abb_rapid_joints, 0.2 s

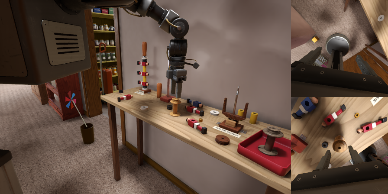R joints 101 -11 123 106 57 3 -112, 477 -407 850, 0 0 -100, -94 -35 0, 56. L joints 137 3 -106 133 -47 26 -137, 314 38 1068, 0 0 -100, 0 -100 0, 110. Torso joints 716. Camera -251 -378 1081, 93 15 -33, 16 -99 -1
T_ROB_R: MoveAbsJ [101.5,-11.5,123.3,105.7,57.3,3.0,-111.9], vmax, fine, tool0;
T_ROB_R: g_MoveTo 56.0;
T_ROB_L: MoveAbsJ [137.2,3.2,-106.5,132.8,-47.4,25.7,-137.4], vmax, fine, tool0;
T_ROB_L: g_MoveTo 110.0;
Set_torso [716.4];

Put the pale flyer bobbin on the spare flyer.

T_ROB_R: MoveAbsJ [99.5,-11.0,123.9,104.4,56.7,1.6,-111.2], vmax, fine, tool0;
